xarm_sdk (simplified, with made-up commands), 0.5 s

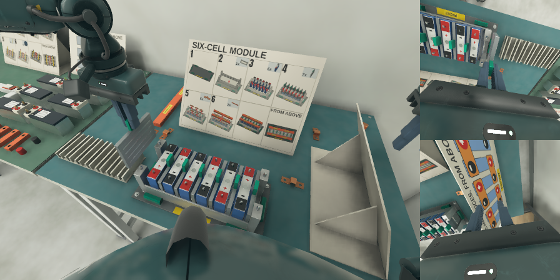R 302 -401 232, 0 0 -100, -49 -87 0, 33. L 434 143 215, 0 0 -100, 43 90 0, 8. Base. Head -5 47. Camera 109 -6 492, 68 -6 -73, -8 -100 0
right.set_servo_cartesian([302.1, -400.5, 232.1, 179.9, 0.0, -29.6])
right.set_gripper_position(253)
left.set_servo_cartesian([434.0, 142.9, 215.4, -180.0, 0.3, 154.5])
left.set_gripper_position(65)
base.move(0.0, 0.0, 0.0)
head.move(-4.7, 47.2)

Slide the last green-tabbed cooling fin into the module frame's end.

right.set_servo_cartesian([302.1, -400.5, 232.3, 180.0, 0.0, -29.6])
left.set_servo_cartesian([420.2, 112.4, 222.2, -180.0, 0.3, 155.0])
left.set_gripper_position(4)
base.move(-0.1, 0.0, 0.0)
